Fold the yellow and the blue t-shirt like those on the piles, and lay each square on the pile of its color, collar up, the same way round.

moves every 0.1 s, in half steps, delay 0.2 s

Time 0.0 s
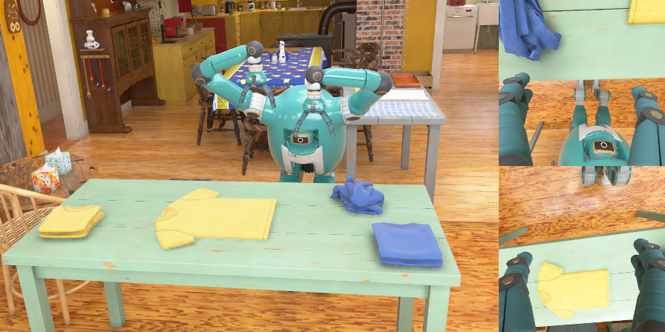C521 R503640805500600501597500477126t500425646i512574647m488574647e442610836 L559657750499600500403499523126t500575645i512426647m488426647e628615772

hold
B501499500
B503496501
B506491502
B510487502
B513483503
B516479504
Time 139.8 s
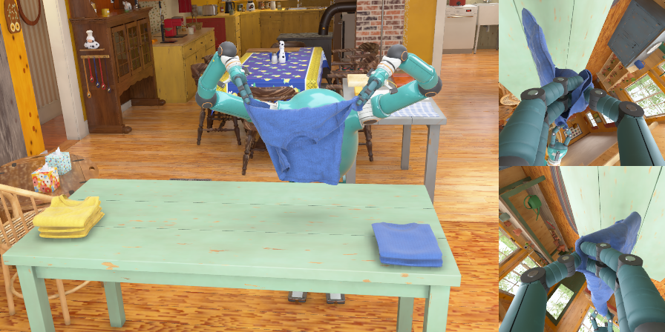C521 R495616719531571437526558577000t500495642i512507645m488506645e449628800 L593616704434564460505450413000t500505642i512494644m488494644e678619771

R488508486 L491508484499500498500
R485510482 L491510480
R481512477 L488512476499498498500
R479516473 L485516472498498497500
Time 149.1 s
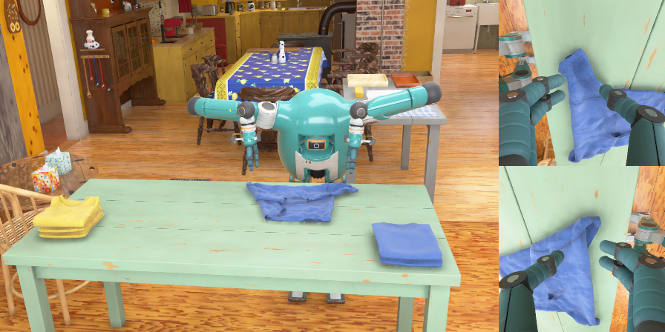C521 R497695762506599488516511598045t500468646i512531647m488530647e437643817 L595695745487599491485489402045t500532645i512469647m488470647e675626764

R534502461505500504500 L486502456502500496500
R538500453505500504500 L483502451504500495500
R542500448504500502500 L480502448504500495500
R546500443504500502500 L478502442502500496500
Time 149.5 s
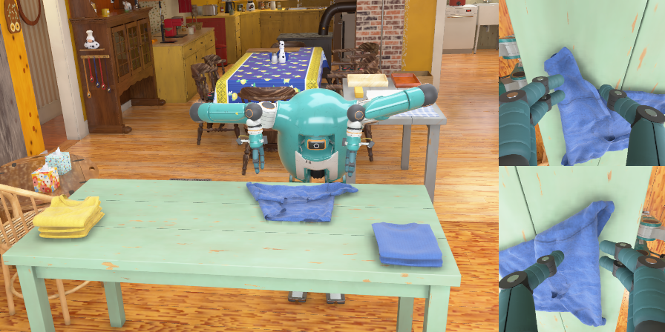C521 R503695754504600492516508598045t500468646i512531647m488530647e441646803 L593695737491599493485492401045t500532645i512469647m488470647e670626759

R549500441504500502500 L478504437501500494500e454502476
R553500436503500500500 L476504431501500494500e445502475
R554500430504500502500 L474502428502500496500
R555498429504500502500 L471504428502500496500
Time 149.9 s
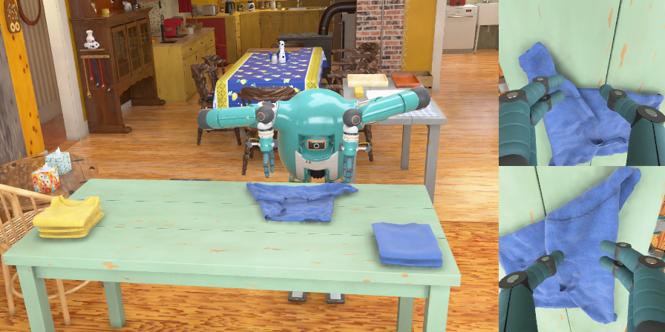C521 R513695742502600495515504599045t500468646i512531647m488530647e451650786 L588696724495600496485496401045t500532645i512469647m488470647e660628753

R556500431e572496442 L471506428502500496500
R549500438501500502500 L475506437502500496500
R541498447501500502500 L479504446
R529500462501500502500 L486502459499498498500
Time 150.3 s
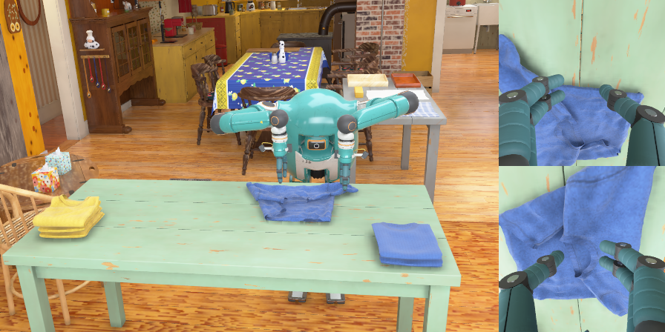C521 R525695726501600499516501599045t500468646i512531647m488530647e467650772 L582696708498600499484499401045t500532645i512469647m488470647e647631747

R520502473 L489502471499500498500
R512500486 L494500485
hold
hold
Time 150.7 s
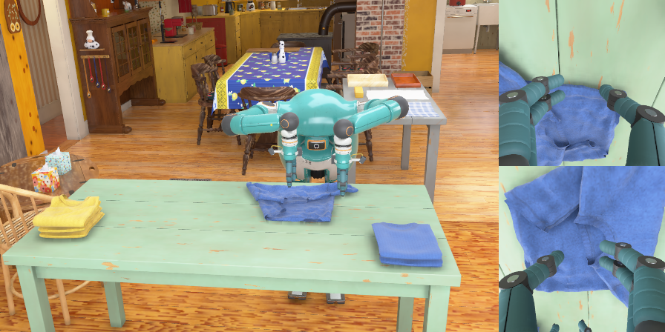C521 R533695717500600500515500599045t500468646i512531647m488530647e478650765 L579697699500600500484500401045t500532645i512469647m488470647e638634745

hold
hold
B506495499
B516487499
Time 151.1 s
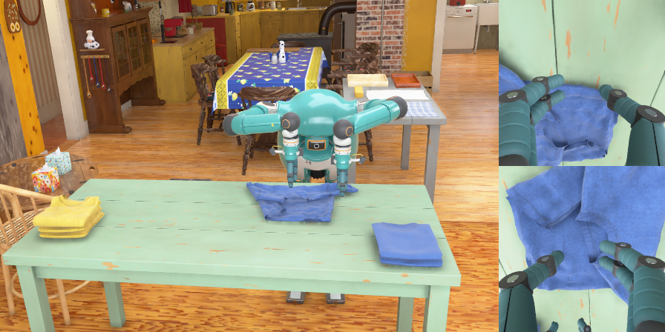C521 R533695717500600500515500599045t500468646i512531647m488530647e478650765 L578697698500600500484500401045t500532645i512469647m488470647e637634745

R495502496 B526479498
B532474497
B533473497
B528477498
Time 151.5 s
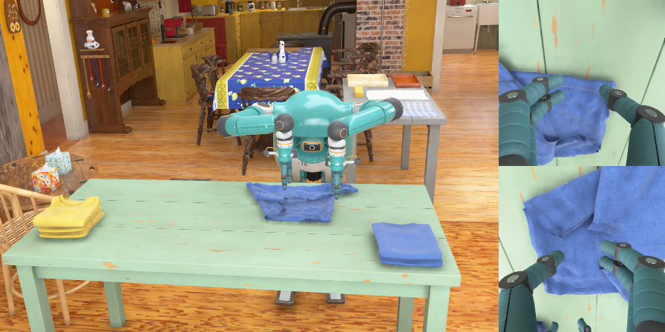C521 R525695710500600500516500599045t500468646i512531647m488530647e472650760 L570697691500600499484499401045t500532645i512469647m488470647e631634739

B519484499
B509493499
hold
hold
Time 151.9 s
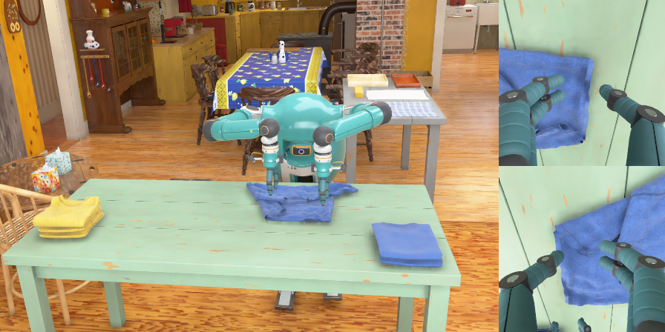C521 R513695700500600500516500599045t500468646i512531647m488530647e459650750 L558697681500600500483500401045t500532645i512469647m488470647e618634728

hold
hold
hold
L500500500
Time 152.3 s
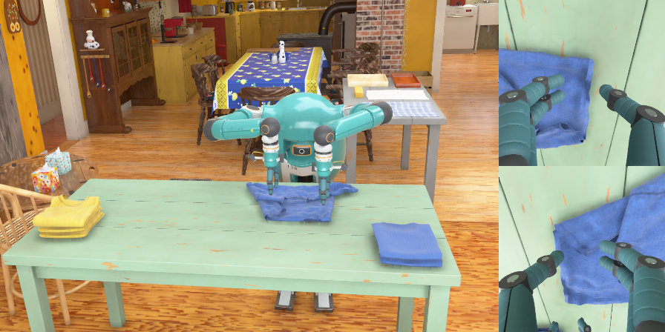C521 R514695701500600500516500599045t500468646i512531647m488530647e459650750 L559697682500600500483500401045t500532645i512469647m488470647e618634727

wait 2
R504504499 L500506500
R512510499t500501500i500499500m500499500 L503512500t500499500i500501500m500501500
R519518499 L503520500
R523524498 L503526500500498500500
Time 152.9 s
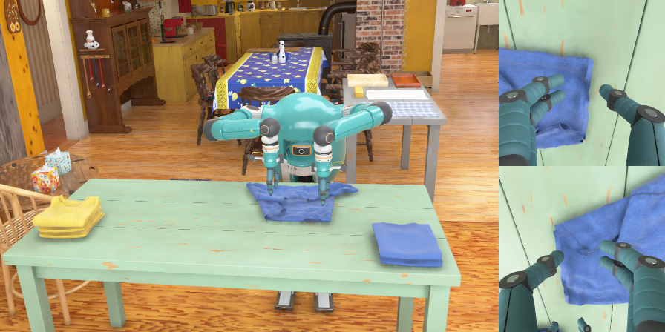C521 R514695701500600500516500599045t500468646i512531647m488530647e459650750 L559698682500600500483500401045t500532645i512469647m488470647e618634727

R523526498t500501500i500499500m500499500 L503530500t500499500i500501500
R522528499500498500500 L504528499m500501500
R517528500t500505499i500496499m500496499 L503526500t500496499i500503499m500504499
R512528499t500502500i500499500m500499500 L503524500t500499500i500501500m500501500
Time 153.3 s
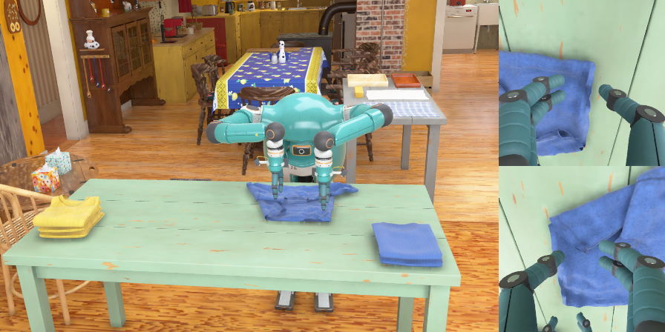C521 R519700701500600500517500599044t500469646i512530647m488530647e462653748 L559703682500600500484500401043t500531645i512470647m488471647e619637727

R504528499t500501500 L500522500502498499500i500501500
R503530500502500499500 L500520500m500499500
R500530500 L500520500503500500500
R500530500 L500520500
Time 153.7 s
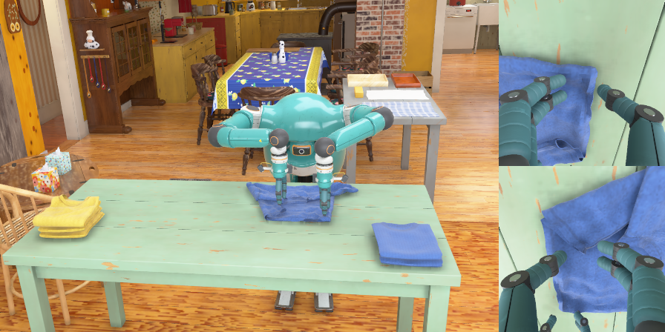C521 R521706700500600500516500599039t500471645i512528647m488528647e464656747 L560708682500600500485500401040t500529645i512472647m488472647e619639726

R500530500 L500518500503500500500
R500530500503500500500 L500514500
R500522500 L500510500502500499500
R500514500 L500508500
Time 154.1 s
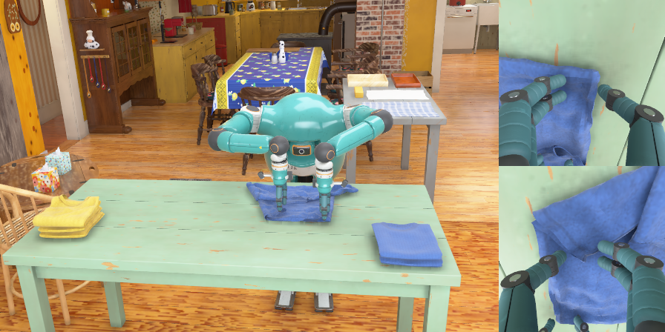C521 R522713701500600501516499599040t500471646i512528647m488528647e464660747 L560713682500600502485502401040t500529645i512472647m488472647e618642725

R500508500
hold
hold
hold
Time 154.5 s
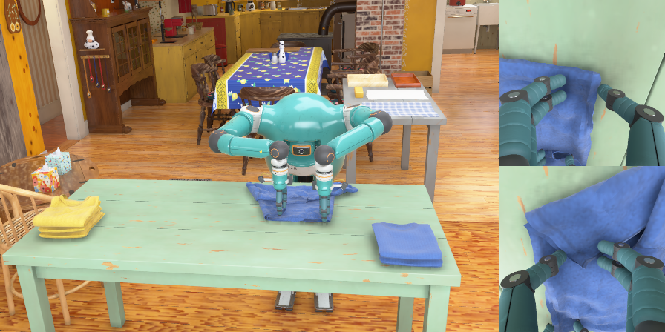C521 R522716701500600502516498599040t500471646i512528647m488528647e464662747 L560714682501600503485503401040t500529645i512472647m488472647e618643725

hold
Rt500504499i500497499m500497499
Rt500511497i500492498m500492498
Rt500517495i500487497m500487497
Rt500516495i500487497m500487497
Rt500514495i500487497m500487497
Rt500506499i500493499m500493499
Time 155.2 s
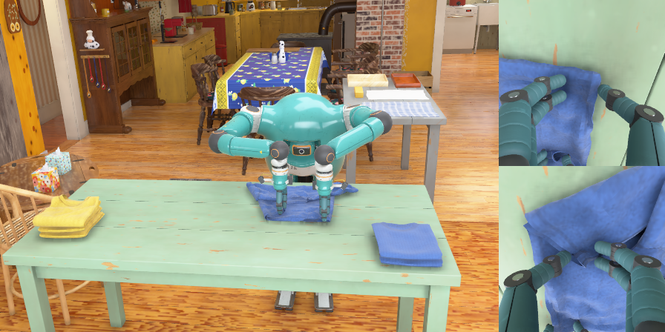C521 R522716701500600502516498599024t500480643i512522645m488522645e464662747 L560714682501600503485503401040t500529645i512472647m488472647e618643725

Rt500501501i500497500
Rt500497504i500501502m500500502
Rt500496503m500501502
Rt500496503i500502502m500502502
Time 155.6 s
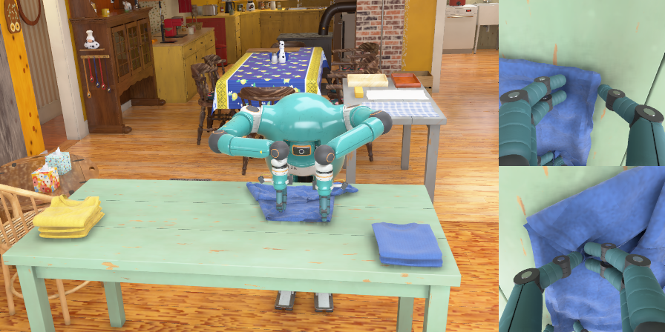C521 R522716701500600502516498599004t500491641i512512644m488511644e464662747 L560714682501600503485503401040t500529645i512472647m488472647e618643725

Rt500502500i500498500m500498500
hold
Rt500509497i500493498m500493498
Rt500512494i500489496m500490496
Rt500515493i500487495m500487495
Rt500512494i500489496
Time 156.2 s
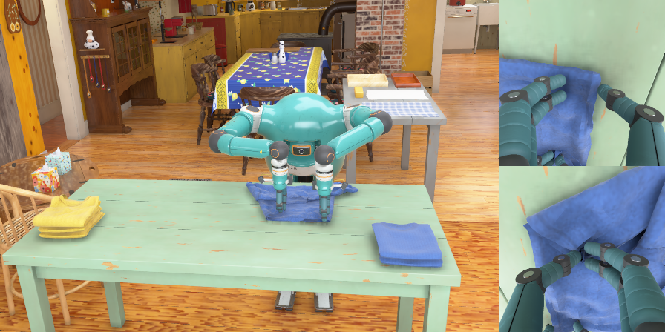C521 R522716701500600502516498599002t500492642i512510645m488510645e464662747 L560714682501600503485503401040t500529645i512472647m488472647e618643725

Rt500512494i500490496m500489495
Rt500512494i500489496m500488495
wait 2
Rt500513494i500489495m500487495
Rt500513493
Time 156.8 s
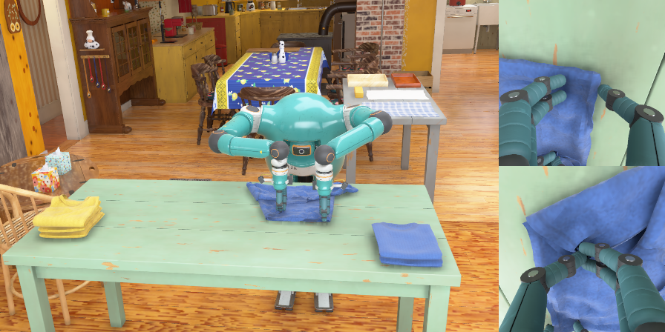C521 R522716701500600502516498599000t500497641i512504644m488506645e464662747 L560714682501600503485503401040t500529645i512472647m488472647e618643725

Rm500487494
Rt500514492i500488494m500486493
hold
R499498498
R499494498
R497490500t500511493i500490495m500488494
R497486500t500503499i500497499m500495498
R496484498497500500500t500490503i500508502m500506501
R494484495t500486504i500511502m500509502
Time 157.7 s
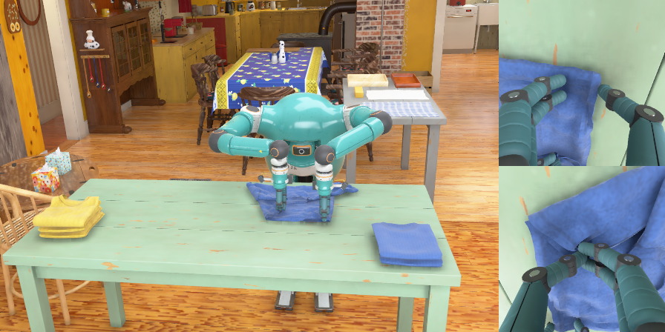C521 R521715700500600502516498599000t500498641i512504644m488506645e464661747 L560714682501600503485503401040t500529645i512472647m488472647e618643725

R491486494t500482504i500515502m500513502e495484503
R490488493t500488502i500510501m500509501e495486503
R487490489t500492500i500507500m500508500
R481494487t500497500i500504500
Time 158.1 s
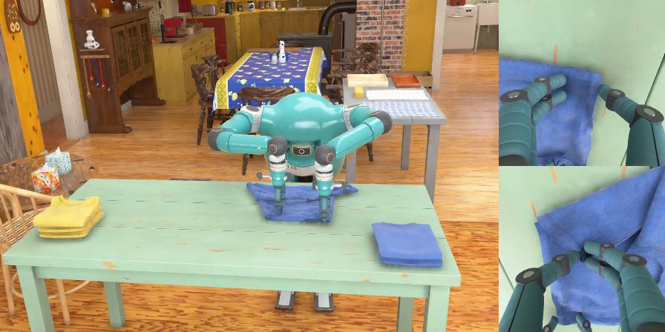C521 R520712700500600501516499599011t500486645i512513646m488513646e463659747 L560714682501600503485503401040t500529645i512472647m488472647e618643725

R477492482t500496500i500505500m500506500
R476496480
R477496482t500494500i500506500m500506500
R478498483m500504500
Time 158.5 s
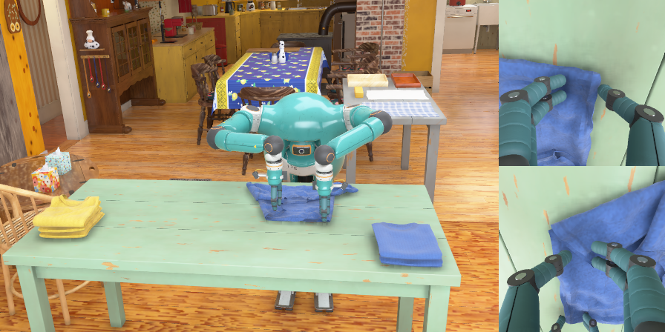C521 R516710696500600501516499599026t500478645i512521646m488521646e462658748 L560714682501600503485503401040t500529645i512472647m488472647e618643725

R482502486t500494500i500506500m500505500
R486510488503500500500i500504500
R490512490t500497500i500504500m500503500
R494510495503500500500i500502500m500502500
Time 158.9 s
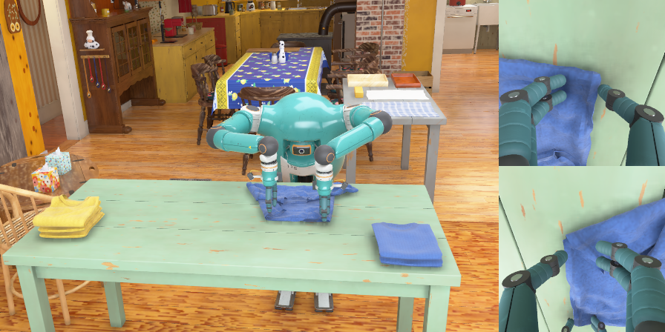C521 R511710693500600501516499599037t500472646i512526646m488527647e462658748 L560714682501600503485503401040t500529645i512472647m488472647e618643725

R496508498
R499504498
hold
hold
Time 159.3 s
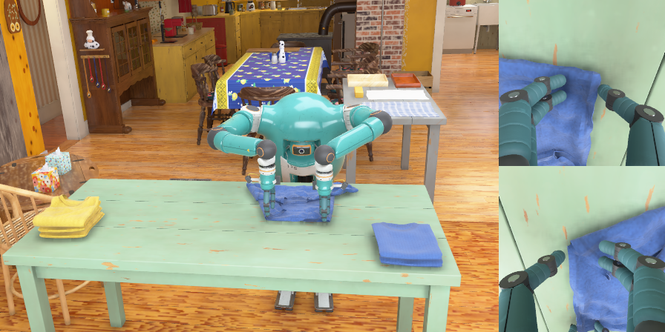C521 R510712691500600503515497599043t500469646i512530647m488529647e463659747 L560714682501600503485503401040t500529645i512472647m488472647e618643725

hold
R500508500502500499500 L500502500t500501500i500499500m500499500
R500516500 L500504500t500502500i500498500m500498500
R501520502 L501506502
R501518502 L501504502i500499500
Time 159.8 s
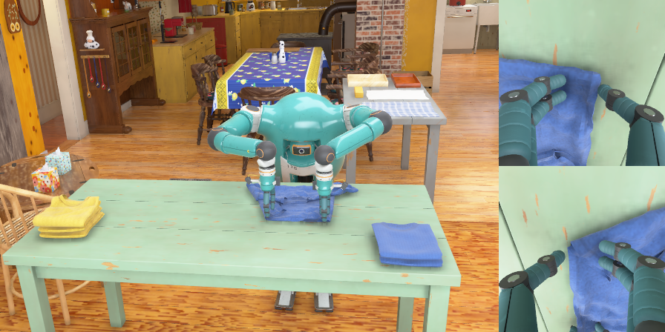C521 R510713691501600504516496599043t500469646i512530647m488530647e463659747 L560715682501600503485503401041t500530645i512471647m488472647e618643725

R500510500
R500504500502500499500
R500500500
hold
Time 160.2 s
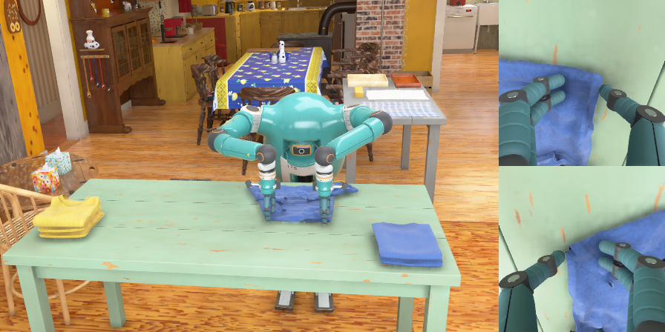C521 R510716691501600504515496599043t500469646i512530647m488530647e463661747 L560715682501600503485503401044t500531645i512470647m488470647e618643725

L500502500
R500502500 L500504500
R500506500 L500506500
R500508500 L500508500
R500508500 L500508500
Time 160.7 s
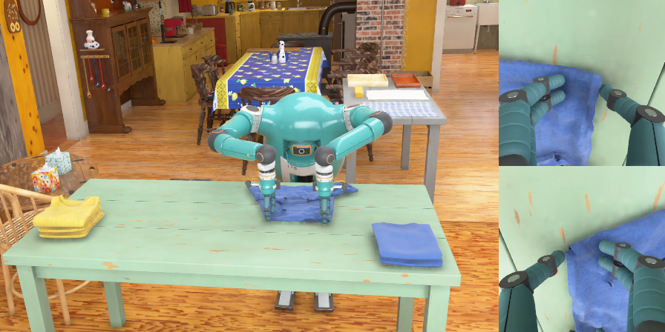C521 R510716691501600504515496599043t500469646i512530647m488530647e463661747 L560716682501600503485503401044t500531645i512470647m488470647e618643725

R500506500 L500508500
R500508500 L501510502
hold
L500510500
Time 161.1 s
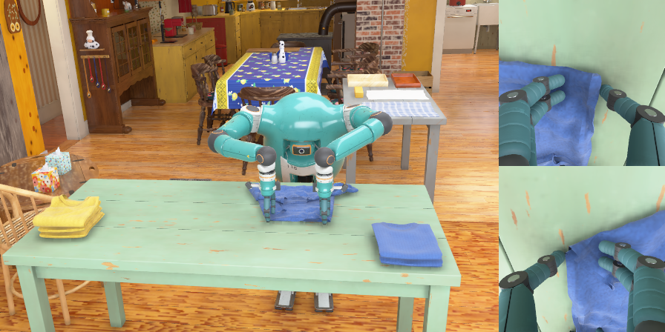C521 R510717691501600504515496599043t500469646i512530646m488529646e463662747 L560717682500600503485503401044t500531645i512470647m488470646e618644725

Rm500501501
R499508498 L500510500503502500500t500498500i500502500m500502500
Rt500506499i500496500m500496500 Lt500495500i500504500m500504500
Rt500512497i500492499m500492499 Lt500488497i500509498m500509498
Rt500516496i500489498m500489498 Lt500481494i500514496m500514496
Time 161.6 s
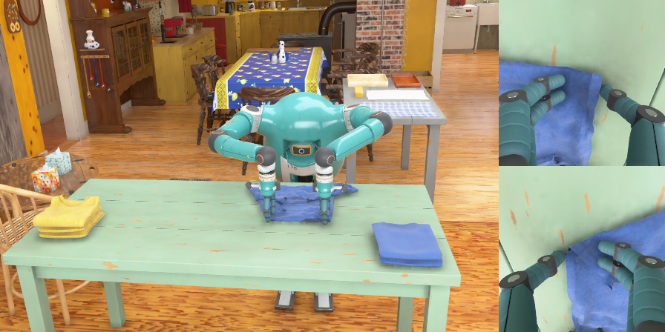C521 R510718691501600505515495599043t500469646i512529646m488529646e463662747 L560717682500600503484503401043t500531645i512470646m488470646e618644725

R499506498t500515495i500487497m500487497 Lt500482495i500514497m500514497
Rt500509498i500490498m500490498 Lt500489497
R499506498t500502501i500495500m500495500 Lt500498501i500504501m500504501
Rt500498502i500499501m500499501 L500506500t500503503i500500502
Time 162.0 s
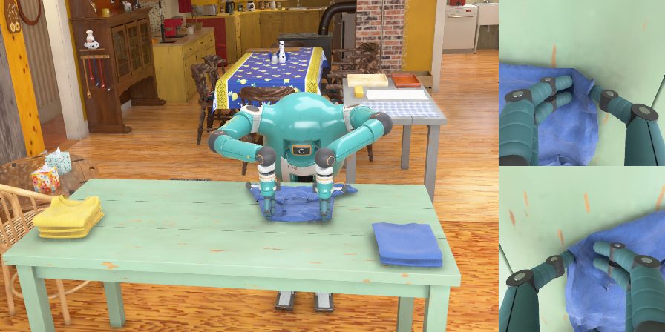C521 R510718691501600505515495599020t500484642i512521644m488520645e463662747 L560717682500600503484503401016t500515641i512482643m488482643e618644725

R499506498t500497503i500501502m500501502 L500508500t500504503m500499502
Rt500497502 Lt500504503i500498502m500498502
Rt500497502 Lt500503502
Lt500503502i500497502m500497502
Ri500502501 L502512499
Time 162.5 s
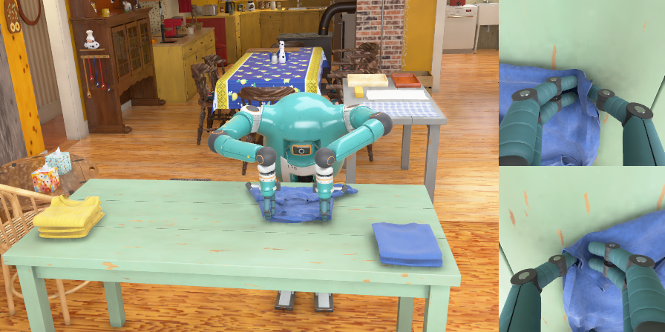C521 R510718691501600504515495599015t500484644i512516645m488516645e463662747 L560717682500600503484503401011t500514643i512487644m488486644e618644725

Rt500497500i500503501m500503501 Lt500505502i500496502m500496502
Rt500495501i500505502m500505502 L500510500t500508502i500493502m500493502
Rt500493501i500507502m500507502 Lt500510502i500491502m500491502
Rt500494501i500507502m500507502 Lt500510502i500490502m500491502
Rt500495501i500508502m500508502 Lt500509502i500491502m500491502
Rt500495500i500508502m500508502 Lt500509502i500492502m500492502
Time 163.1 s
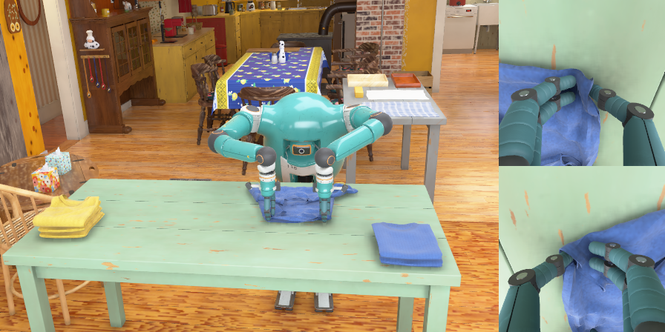C521 R510718691501600504515496599021t500479645i512517645m488517645e463662747 L560717682500600503484503401017t500517644i512484645m488483645e618644725

Ri500508502m500509502 L502510499t500508502i500493502m500493502
R499508498t500499500i500504501m500504501 Lt500504501i500497501m500497501
Rt500506499i500498500m500498500 Lt500495499i500504499m500504499
Rt500514496i500492498m500492498 L501510502t500488497i500509498m500509498
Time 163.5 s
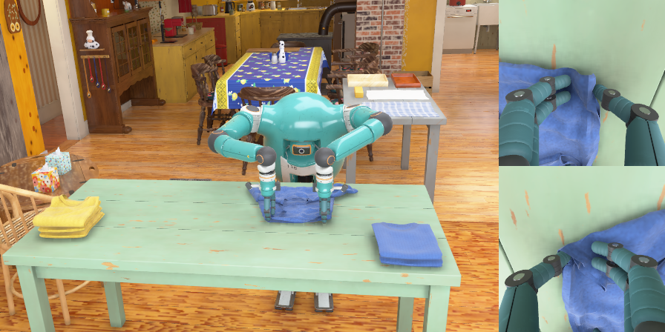C521 R510718691501600504515496599028t500476645i512521645m488521646e463662747 L560717682500600503484503401029t500523645i512477646m488477646e618644725

Rt500520493i500487496m500486496 Lt500481494i500514496m500514496
Rt500519492i500486495m500485495 Lt500482492i500515495m500515495
Rt500512495i500489497m500489497 Lt500487495i500512497m500512497
Rt500502500i500496500m500495500 Lt500497500i500504500m500504500
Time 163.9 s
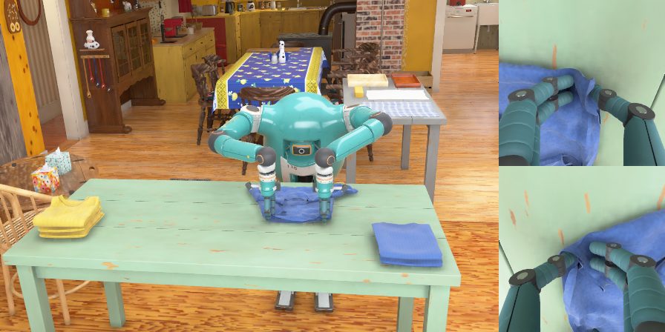C521 R510718691501600505515495599012t500487642i512516644m488516644e463662747 L560717683500600503484503401013t500514643i512484645m488484645e618644725

R500504500t500498503i500500502m500499501 L500506500t500503503i500500502m500500502
R500506500t500496503i500502502m500501501 Lt500504504i500499502m500499502
R499508498t500496503i500503502m500502502 L502508499t500504503i500498502m500498502
Rt500496502i500504502 L502510499t500503502i500497502m500497502
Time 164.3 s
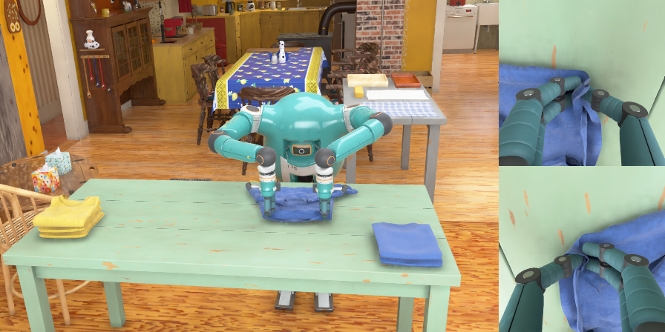C521 R510718691501600504515496599000t500493640i512509643m488510643e463663747 L560717682500600503484503401000t500507641i512491643m488491643e618644725

Rt500496502i500504503m500503503 Lt500503502
Rm500503502 Lm500497502
Rt500497501i500505502m500504502 L500510500t500504502i500496502m500496502
Rt500496501i500506502m500505502 Lt500507502i500494502m500494502
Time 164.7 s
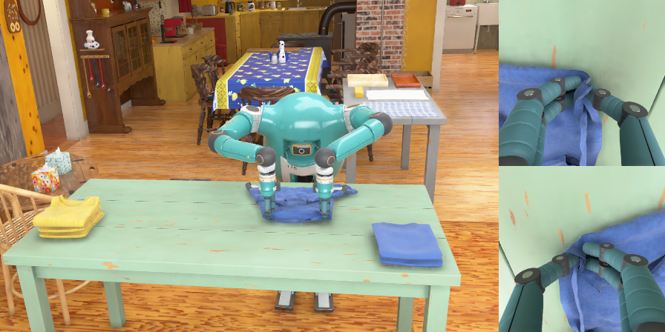C521 R510718691501600504515496599004t500489643i512509644m488510644e463663747 L560717682500600503484503401001t500509643i512491644m488491644e618644725

Rt500495501i500507502m500506502 Lt500508502i500492502m500493502
Ri500507503m500507503 L500510500t500509502m500493502
R500508500t500496502i500508503m500508503 L502510499t500508503i500492503m500493503
Ri500506503m500506503 L502510499t500505502i500495502m500495502
Rt500504499i500501501m500500501 Lt500498500i500501501m500500501
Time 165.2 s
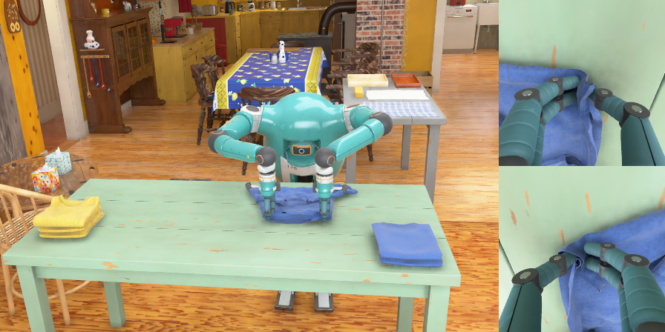C521 R510718691501600504515496599010t500485644i512511644m488511644e463663747 L560717682500600503484503401008t500513644i512487645m488488645e618644725

Rt500510497i500495499m500495499 L500510500t500491497i500506498m500505498
R498508501t500512495i500493498m500493498 Lt500488495i500509497m500508497
Rt500511495i500492497m500492497 Lt500487495i500510497m500510497
Rt500511495i500491497m500491497 Lt500488494i500510497m500511497
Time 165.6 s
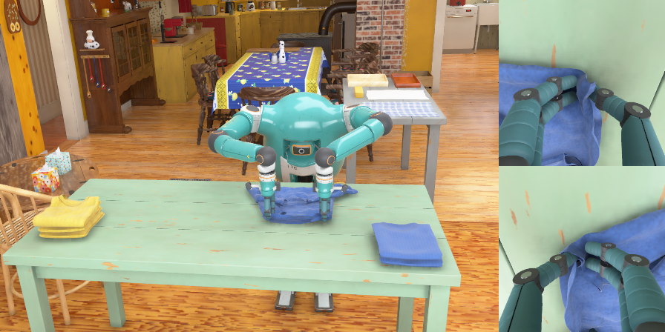C521 R510718691501600504515496599007t500487644i512512645m488511645e463662747 L560717682500600503484503401008t500512644i512487645m488487645e618644725

Rt500508497i500494499m500492498 L502506499m500509497
R499508498t500507497i500496499m500493498 L502508499t500492497i500507498m500507498
Rt500506497 Lt500494498i500504499m500505499
Rt500504499i500498500m500495499 Lt500496499i500503500m500503500
Rt500505499 L502510499t500494498i500504499m500505499
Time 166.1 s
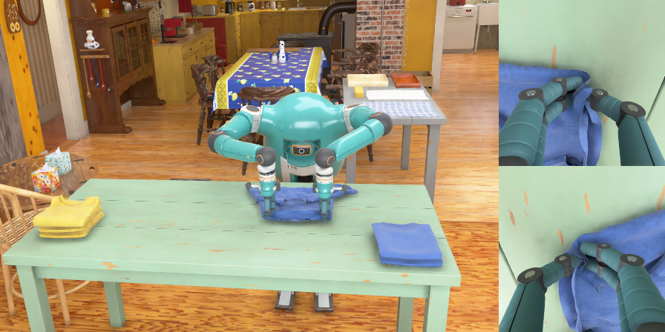C521 R510718692501600504515496599000t500492643i512506644m488509644e463663747 L560717682500600503484503401000t500506642i512493644m488492644e618644725

Rt500511495i500493498m500490497 Lt500490495i500508497m500508497
Rt500515492i500490496m500487495 Lt500487494i500510496m500510496
Rt500517491i500488495m500485494 Lt500485492i500512495m500512495
Lt500485492m500513495
Li500512495
R499508498i500488495m500485494
Lt500484492
L500510497i500512495
Rt500517490
L502510499t500484491i500513494m500514494
hold
R498506497 L502508499
R498502497498498501500 L502504499499498498500
R500494497 L500496500497498500500
R499482498496500501500 L501484502
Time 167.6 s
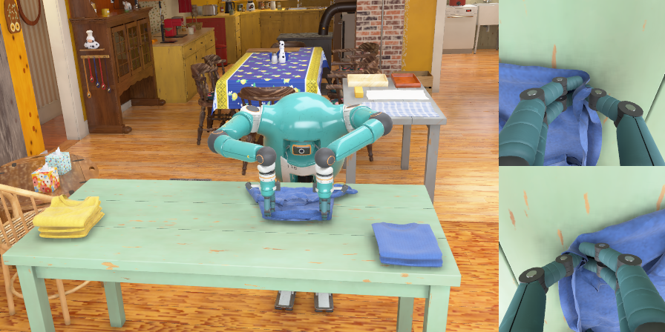C521 R510718691501600504515496599000t500493643i512505644m488508645e463662747 L560717682500600503484503401000t500505643i512493644m488492645e618644725

R499470498496498501500m500485493 L501472502496498501500
R500462500494498502500 L501462504494498502500i500513494
R500456500494498502500 L499456506494498502500
R498448501491498501500 L498448504491498501500
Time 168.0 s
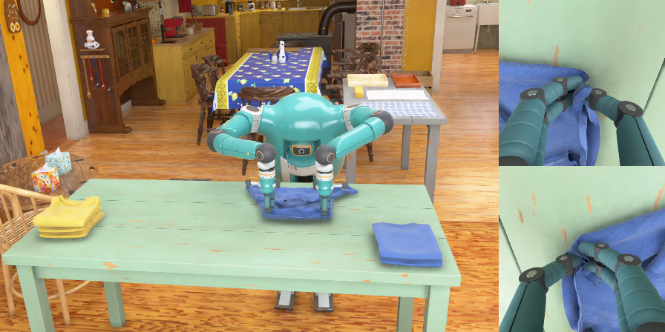C521 R510714691501600502514498599000t500493643i512504644m488507645e462661748 L560714683500600501485501401000t500505643i512493644m488492645e619642725

R497442502488500501500 L498442504491498501500
R499438506488500501500 L499436506488500501500
R497432507487500502500 L498432504487502502500
R497430510485502503500 L495430503485502503500
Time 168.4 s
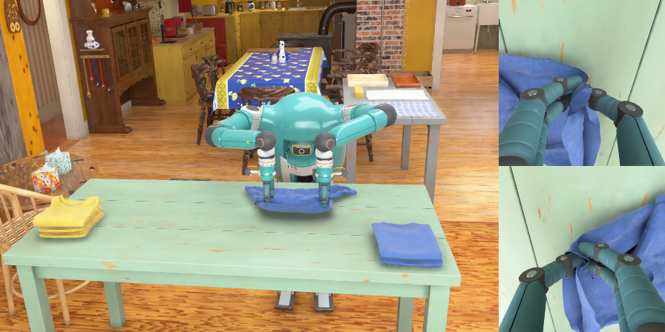C521 R510703691500600495513505599000t500493643i512504644m488507645e460655749 L560702683499600495487495401000t500505643i512493644m488493645e622636727

R497430510485504503500e486460512 L495430503484502502500
R495430511483506504500e488460514 L495432503482504503500
R495430513481506504500t500517491e488464514 L495430503482506503500
R496430512481506504500e487464516 L492430503482508503500
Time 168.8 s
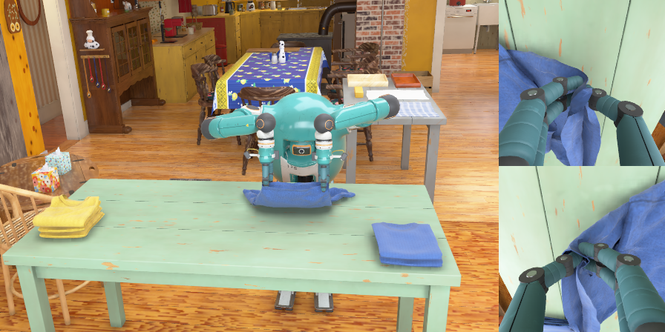C521 R509688693498599484514516598000t500493643i512504644m488507645e457648751 L559687684497599483485483403000t500505643i512493644m488493645e626628731

R495432513482506503500 L491432501481508504500
R493432515482508505500 L493432500481506504500
R493430515482508505500i500489494 L490432500481506504500e509470520
R494430512481508504500m500485493e494460519 L490432500480508507500e508468521
